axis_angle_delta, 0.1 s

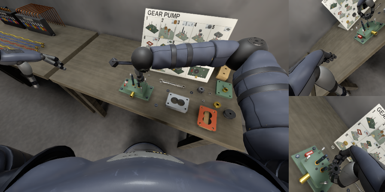R 492 34 995, -1 0 -100, 100 5 -1, 32, tips 15 22 124, 24 66 126, 6 70 125, -10 43 56, -22 41 51. L 400 399 1092, 0 0 -100, -87 50 0, 96, tips 15 12 123, 21 -106 124, 4 -106 125, -13 -107 122, -28 -104 102. Base. Head 1 58. Camera 119 2 1406, 52 1 -85, 2 -100 0

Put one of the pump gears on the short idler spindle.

right position: 0.6 1.0 -1.2; rotation: -0.01 -0.08 -1.00 6.8; gripper: 1.7; thumb: 0.0 1.4 -0.3; index: -0.1 -0.5 -0.1; middle: 0.1 -0.8 -0.3; ring: 0.0 0.0 0.0; little: 0.0 0.0 0.0
left position: 0.0 0.0 0.1; rotation: -0.74 -0.65 0.18 0.1
base: 0.0 0.0 0.0
